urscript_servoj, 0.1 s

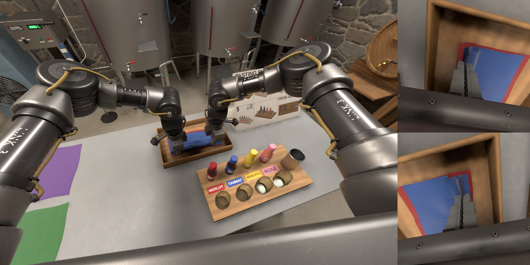R joints 95 12 -122 89 -60 6 66, 538 -131 33, 0 0 -100, -98 -19 0, 2. L joints 93 2 -117 89 -64 4 98, 504 43 34, 0 0 -100, 98 19 0, 2. Torso joints 778. Base. Camera 126 -9 618, 63 -7 -77, -12 -99 0
servoj([1.6664, 0.2127, -2.1210, 1.5619, -1.0458, 0.0990, 1.1567]) # right
rq_move(250) # right
servoj([1.6275, 0.0405, -2.0353, 1.5496, -1.1104, 0.0685, 1.7038]) # left
rq_move(250) # left
set_torso([0.778])
set_base([0.000, 0.000, 0.0000])

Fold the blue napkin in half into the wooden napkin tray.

servoj([1.6706, 0.2259, -2.1156, 1.5993, -1.0512, 0.0842, 1.1766]) # right
rq_move(252) # right
servoj([1.6276, 0.0414, -2.0286, 1.5762, -1.1170, 0.0578, 1.7258]) # left
rq_move(255) # left
set_base([0.000, 0.000, 0.0001])
